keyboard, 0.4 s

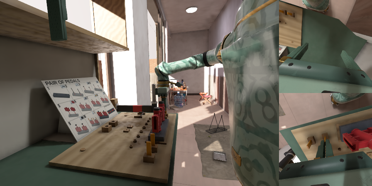R 126 200 809, 0 100 -1, -29 -1 -96, 4. L -126 -63 164, 0 100 0, -24 0 -97, 110. Base. Camera 1078, -1 13 99, 100 5 0

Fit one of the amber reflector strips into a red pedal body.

R> r5 x4
